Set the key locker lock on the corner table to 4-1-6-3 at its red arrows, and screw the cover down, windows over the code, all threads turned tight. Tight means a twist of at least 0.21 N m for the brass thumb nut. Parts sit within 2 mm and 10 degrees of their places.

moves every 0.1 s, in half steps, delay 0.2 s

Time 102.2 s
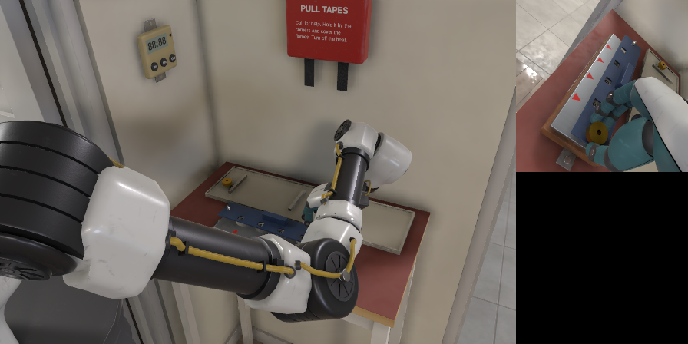C532 R530645417501600499414501551021t514528625i525564627m507564626r490540566l479539560e514597339

R498498498502590500500t503518493i498490496m499494495l501500497
R498496500502592500500t503517494r500500497
R496496500502592500500t503517495i498487497m500491497r500500497l501501497
R496494500500594498500r500500497
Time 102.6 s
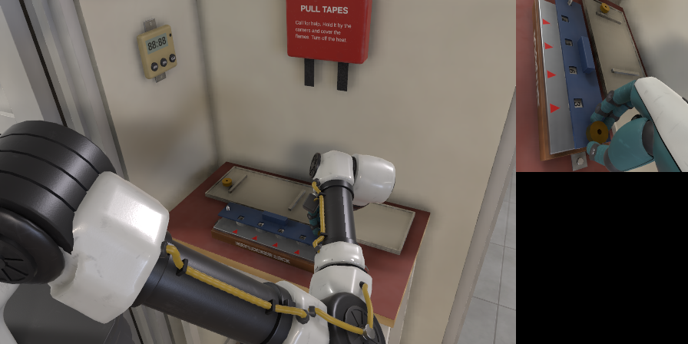C532 R530645417500600499466501594019t514530624i524565626m506565625r490540564l479539558e516600319

R498494500500600498500m500492498r500500497l500500498
R498496502500606498500r500500497l500500498
R498496500500610498500
R498496500498614498500t504519494r500501497l500501498
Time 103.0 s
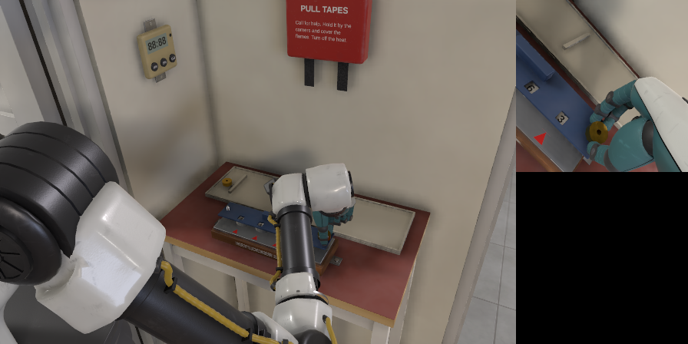C532 R530645417499600500534500594019t514530624i525564626m506564625r490540561l479540555e504610317

R498496500498614498500
R500496500498614498500
R500496500498614498500m500494497r499501499l500501499
R500496502498614498500
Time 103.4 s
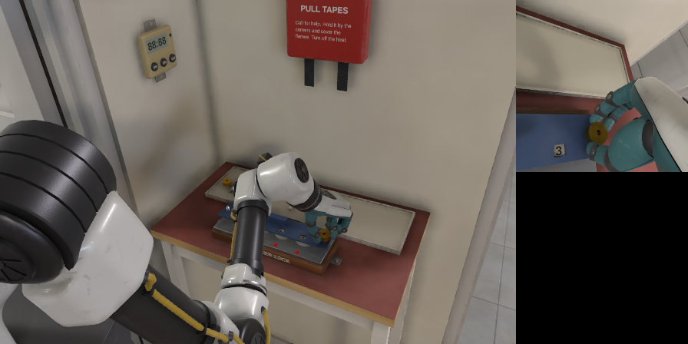C532 R530645417499600501592501539019t514529624i525563626m506563625r490541557l479540552e483618333

R500496502498614498500
R500494500498586498500i498490496r500502499l500501499
R500494500496540500500
hold
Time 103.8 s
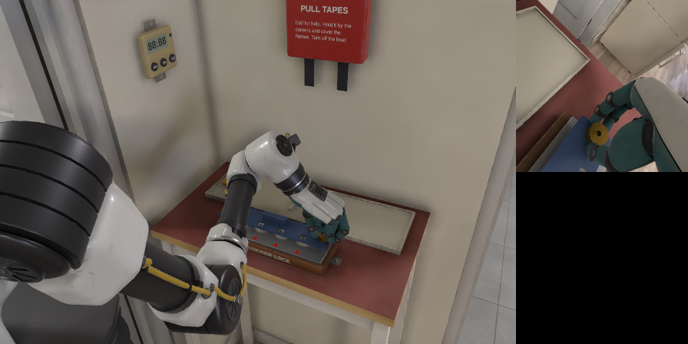C532 R530645417500600501595500468019t513528624i524562626m507562625r490541557l478541552e477612354

Rt507520494
R498496498500500500500
hold
hold
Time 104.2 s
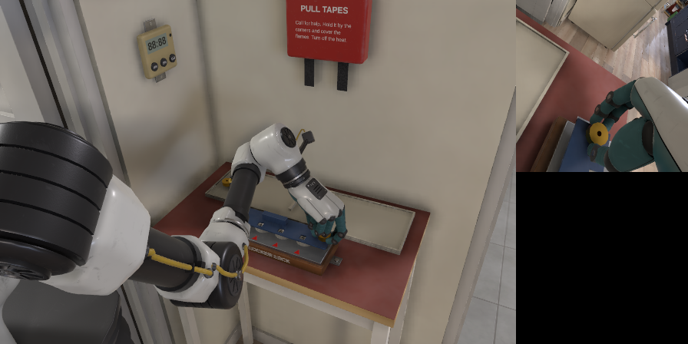C532 R530645417500600500582500443019t513528624i524562626m507563625r490543556l478542551e477609358

hold
hold
R500494500500484500500t503511497i499494498m500497499
R500494500500464500500t500501500i500499500m500499500
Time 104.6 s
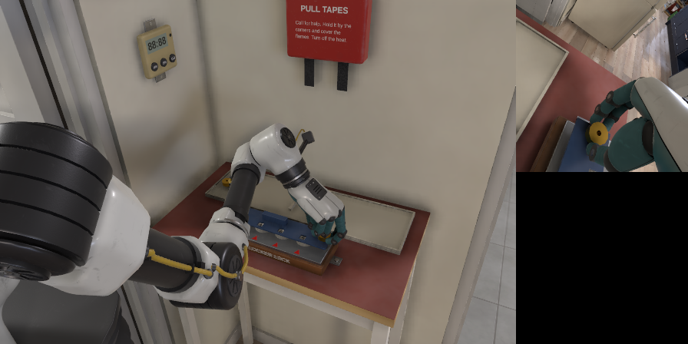C532 R530645417500600500582500443019t514529624i525562626m507563625r490543556l478542551e477609358

R500494500500432500500t500498500i500502500m500502500
R500496500500402500500t500496500i500504500m500504500
R498496498500388498500t500492500i500511500m500510500r500499502l500499501
R498496498500386498500t500492499m500511500r500498504l500498504
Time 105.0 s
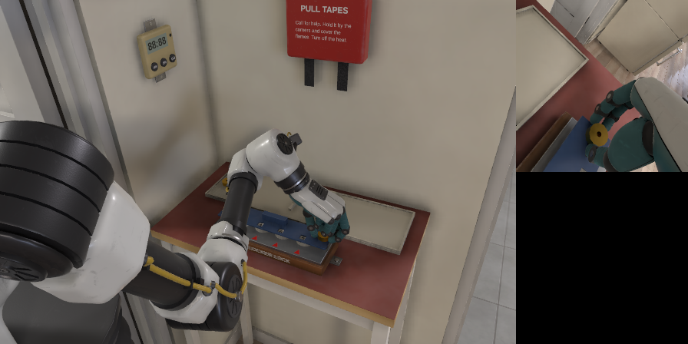C532 R530645417500600500597500475023t515526625i525564626m507564625r490543556l478542551e477613352

R498496498500386500500t500496499i499506499m500507500r500497505l501498506
R498496498500386500500t501500500m500502501r500499506l500499504
R498496498500386500500m500499500l500500502
R496496500500390500500r500500504l500500502
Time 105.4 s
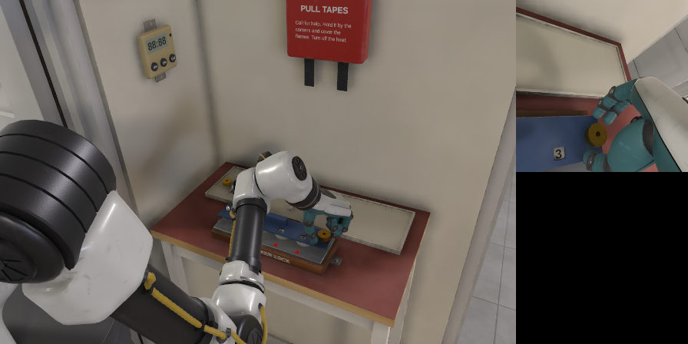C532 R530645417500600500584500555040t514519624i524574625m507574625r490540560l478540555e484618332

R496498500500394502500i500500501r500500502
R498498500500400502500r500500502
R500498498500404502500l501500501
R500496500500406502500
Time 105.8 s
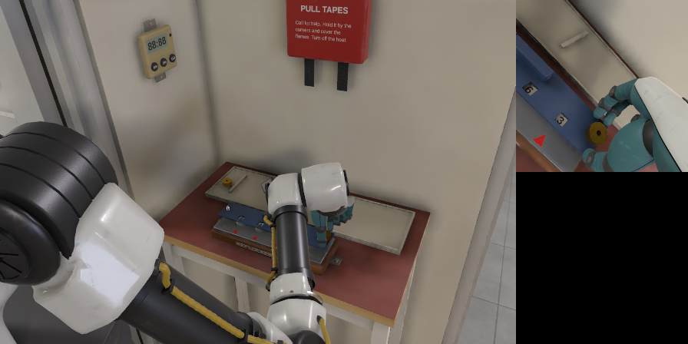C532 R530645417501600499519500598038t515520625i524574625m507573625r490540565l478540558e505610317

R500496500500408502500l500500501
R500496500500408502500l500499501
R498496500498406502500
R498496502498400502500
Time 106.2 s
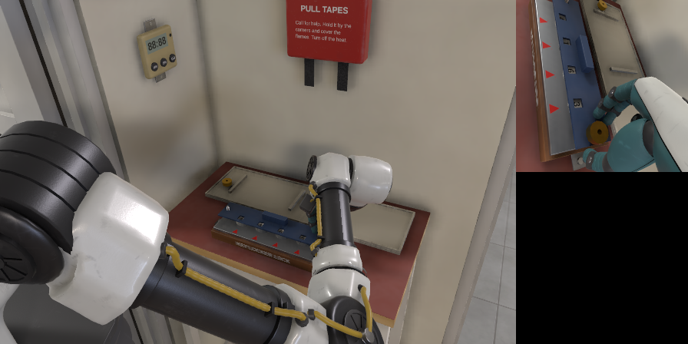C532 R530645417501600500460501592038t515520625i524574626m507573625r490541566l479540558e516600320

R498496502498396502500
R494494500498422502500
R494494498498460502500
hold
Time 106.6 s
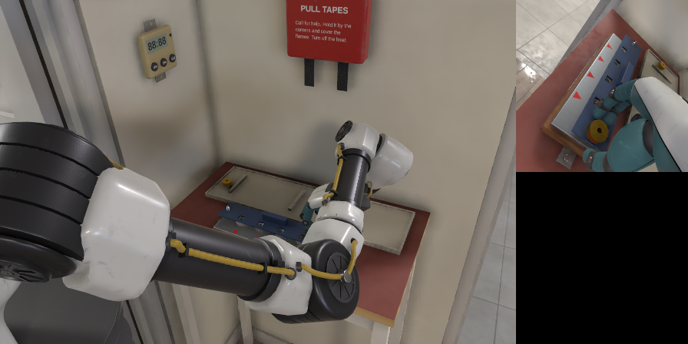C532 R531645417501600500407500536038t515520625i524574626m507573625r490541566l478539559e513597342

hold
hold
hold
R496496500500504500500t500508500i500491500m500493501
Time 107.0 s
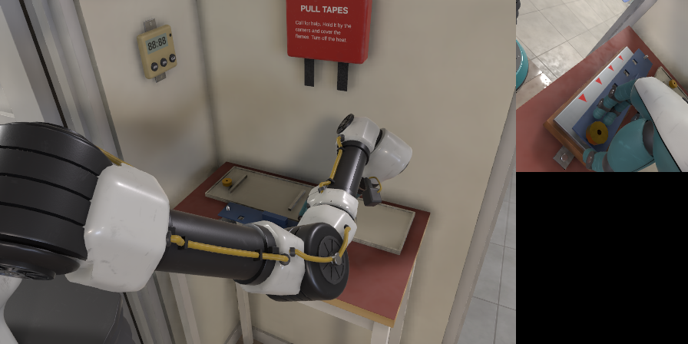C532 R530645417500600500404500527038t515520625i524574626m507573625r490541566l478539559e511595348

R496496498500508500500t500513500i500486500m500489501
R498496496500516500500t500513500i500486500m500488500
R498496496500528500500t500510499i500495499m500493499
R498498498500550498500t501503499i499495499m500498499
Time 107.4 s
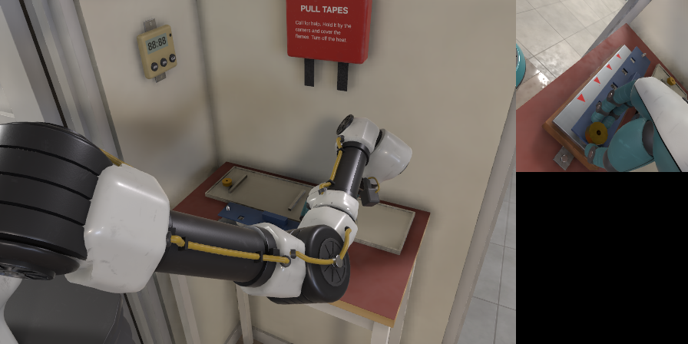C532 R530645417500600500405500531022t515528625i524565626m507565626r490541566l478539559e512595347

R500498498500570498500t503515495i498490497m499492497r500500499l501500499
R498496496502578500500t504527490i497483495m499486494r500500497l501500497
R498498496502580500500t505535485i496479492m499482492
R498498498502582500500r500500497l501500497
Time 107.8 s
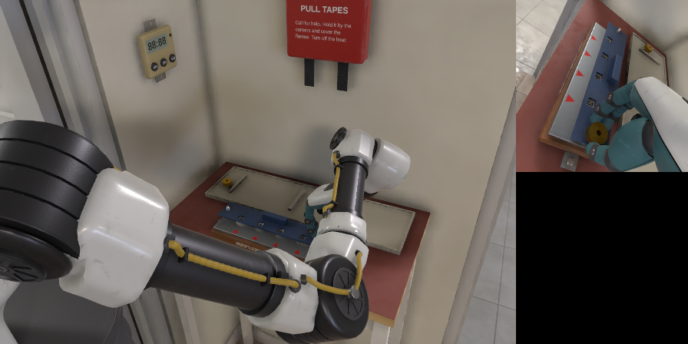C532 R530645417501600499425501566019t514529625i524564627m506564626r490541565l479539559e515598335

R498496498502584500500t507534485i496478492m499482492r500500497l501500498
R498496498500582500500l501501498
R498496500500580498500t508534485r500500497l500500498
R498496500500582498500
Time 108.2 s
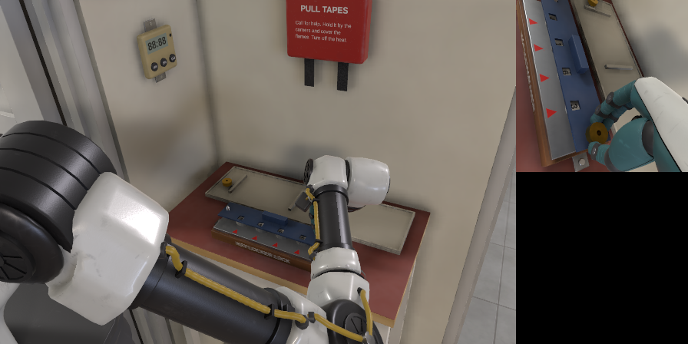C532 R530645417500600500475500597017t512531624i524563627m507563626r490540561l480539555e516600319

R498496498500580498500t509534485r500501497l500500498
R498496500500562498500
R498496500500544498500
R500496498500528498500t511534485m498482491r499501498l500501499
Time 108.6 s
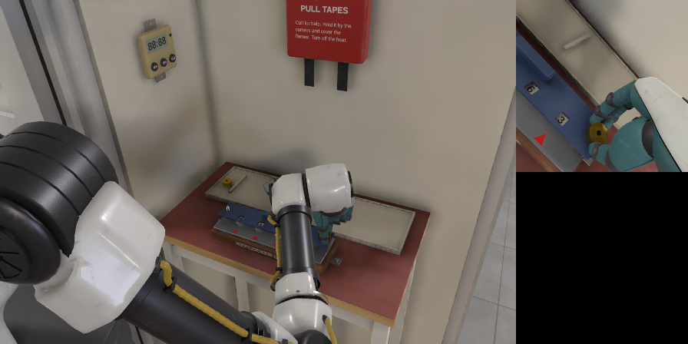C532 R530645417500600500531500595017t511530624i524562627m507563626r490541558l479539553e506609316

R500496498498518498500
R500496498498512498500t513535485i496480492l500501499
R500496498500510500500
R500496498500512500500t514535484r500501499l500501499
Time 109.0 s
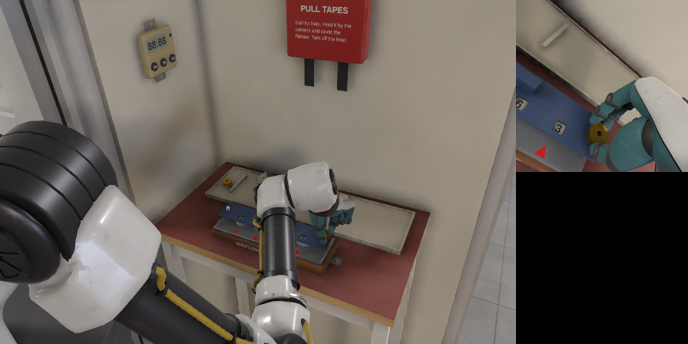C532 R530645417500600500548500588017t510530624i524562626m506563626r490542557l479540552e500613319

R500496498498512500500
R500496498498512498500
R500496498500512498500
R500496498500512500500
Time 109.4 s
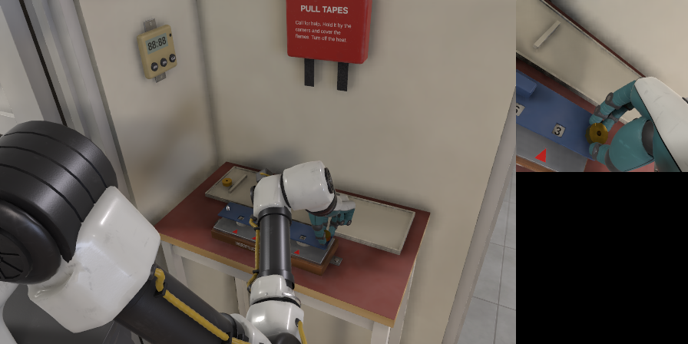C532 R530645417500600500554500584017t511530624i525562626m506563626r490543556l478541551e498614320

R500496498500512500500t515535484i496479491
R500496500498512500500
R498496500498512500500
R498496500500512498500
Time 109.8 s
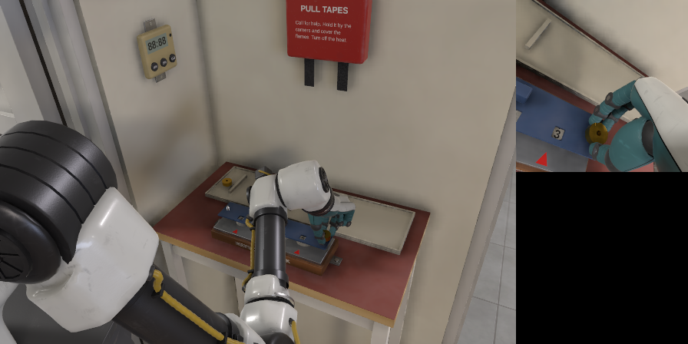C532 R530645417500600500560500580017t511530624i526561626m506563626r490543556l478541551e496615321

R498496500500512498500
R498496500500512500500t516535484i493479491
R498496500500514500500
R496496500500512500500
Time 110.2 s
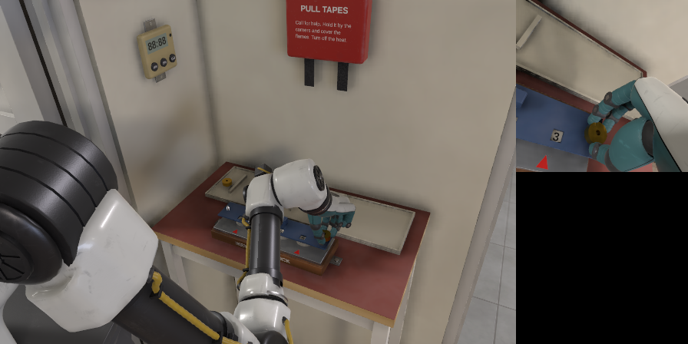C532 R530645417500600500566500575016t511530624i527561626m506562625r490543556l478541551e493616323

R496496500500514500500t517535484m500486493
R496496500500522500500
R496496500500528500500
R498496500500500500500
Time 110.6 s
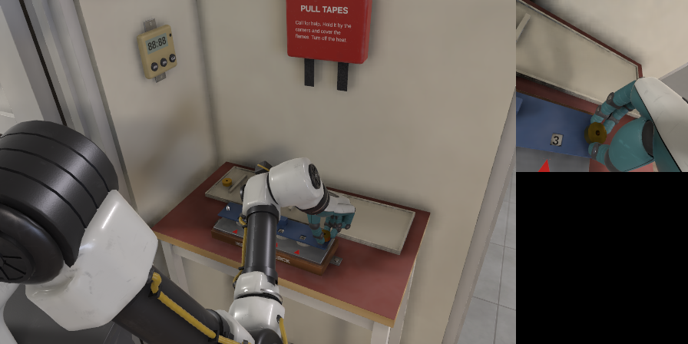C532 R530645417500600500573500568017t512530624i523563626m505561625r490543556l478541551e491617324

hold
hold
hold
hold
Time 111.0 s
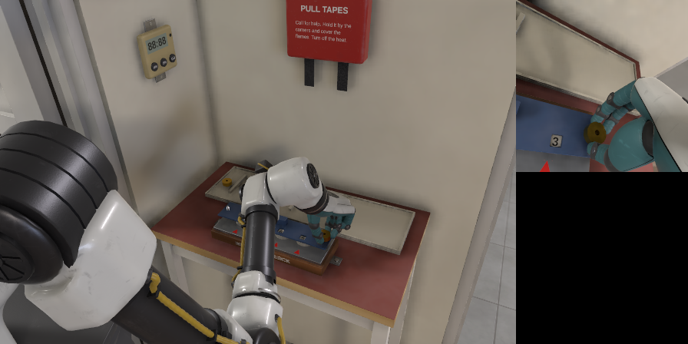C532 R531645417500600500574500567017t514530625i523563627m505560625r490543556l478541551e490617325

Rt514534485i497477491m500487494
Rt508517495i499489497m500494498
Rt500499500i500501500m500501500
Rt500498500i500502500m500502500
Rt501496500i499504500m500504500
Rt502490500i499511499m500511500r500499502l500499502
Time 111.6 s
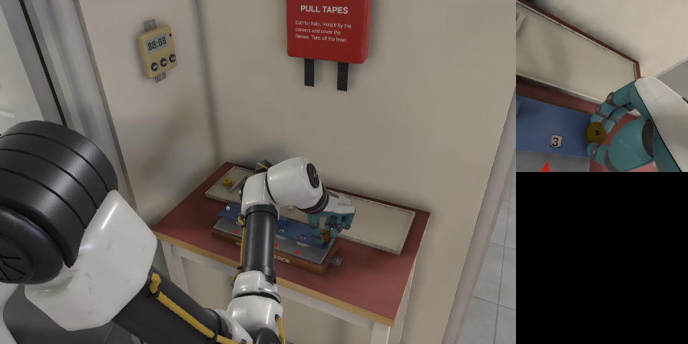C532 R530645417500600500574500567020t512528625i524565627m505562626r490543556l478541551e490617325

Rt503491499m501512499r500499504l500499503
Rt502495500i501505499m501507500r500497505l501498506
Rt501500500m501501500r500499506l500500504
Rt500502500i501498499l500500502
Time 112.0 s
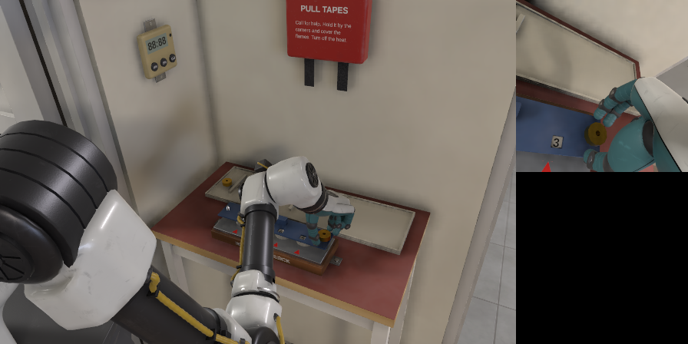C532 R530645417500600500575500566039t515519624i522575626m506573625r490541559l478540553e490617325

R498496500t500502500i500498500r500500504l500500502
R496482500r500500502
R496464502r500500502
R488462531500490500500l501500502
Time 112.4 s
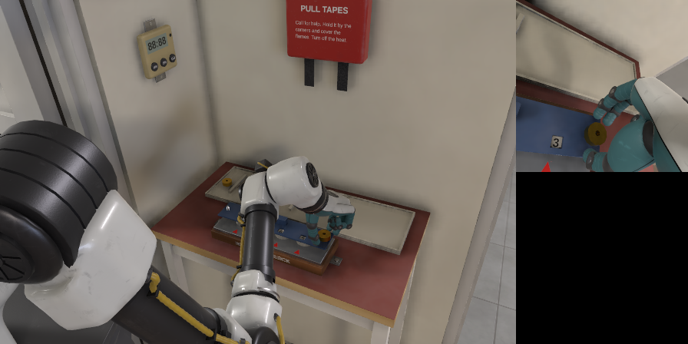C532 R530645417500600500575500566037t515521624i524573625m506572625r490540564l478540557e490617325

R477478574500480500500r500500501
R468492605500472500500
R464496615500468498500l500499501
R466496613500468498500
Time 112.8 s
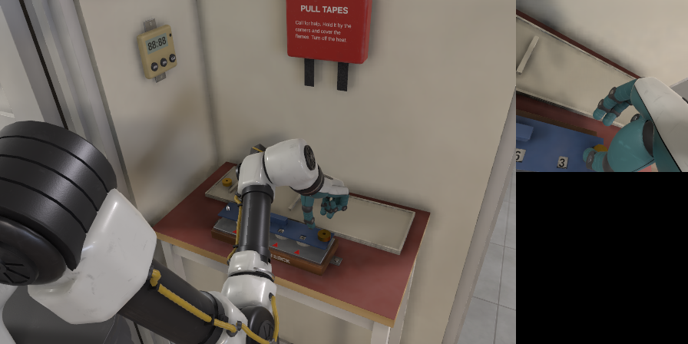C532 R527639427500600500568500573036t515521624i523572626m506572625r490540566l479540559e488616333

R466496613500468500500
R466496609502470500500
R467496601502472500500
R474496580502478498500
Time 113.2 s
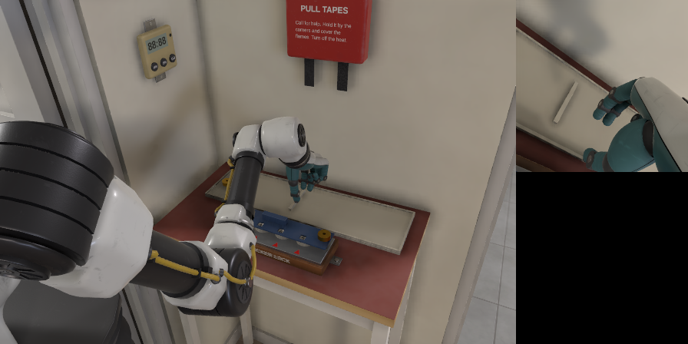C532 R520639451500600499549501587036t515521624i523572626m506572625r490540566l478539560e481610355

R482496557502484498500
R488498529502490500500
R495496508
hold
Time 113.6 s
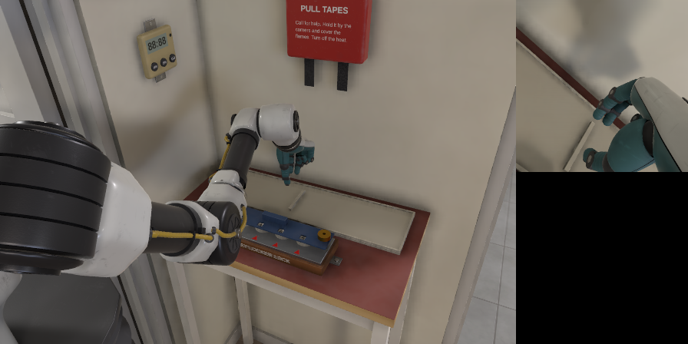C532 R515639467500600499536501593036t515521624i523572626m506572625r490540566l478539560e477600370

hold
hold
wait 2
R500498498
hold
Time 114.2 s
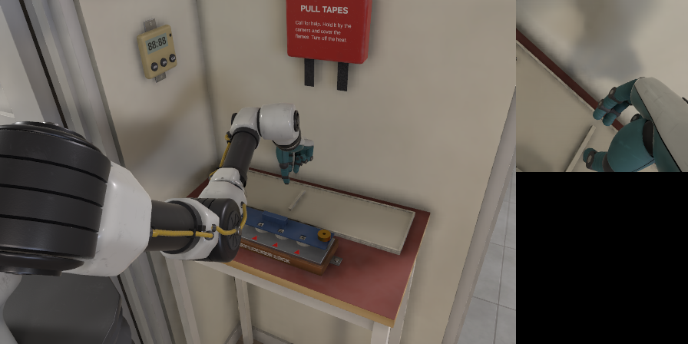C532 R515639468500600500535500594036t515521624i523572626m506572625r490540566l478539560e477599371

hold
hold
B500500505
B500500520
B500500538
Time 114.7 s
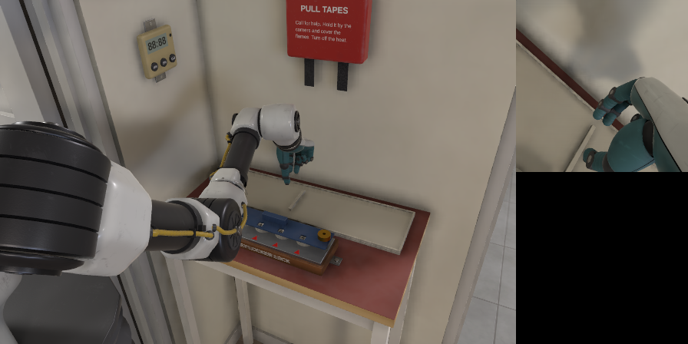C532 R516640468500600500535500594036t515521624i523572626m506572625r490540566l478539560e477599371

B500500552
B500500559
B500500560
B500500552
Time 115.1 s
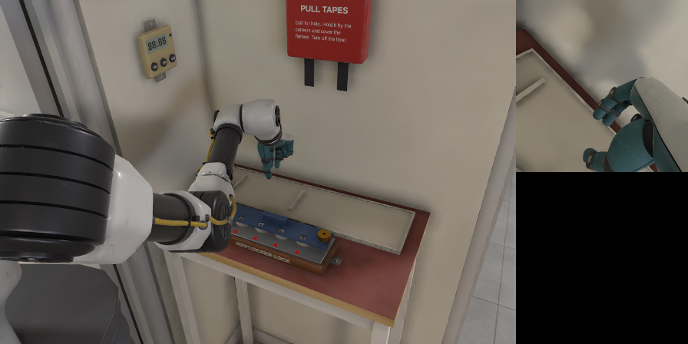C532 R504640475500600500527500596036t515521624i523572626m506572625r490540566l478539560e472599377

B500500539
B500500521
hold
hold
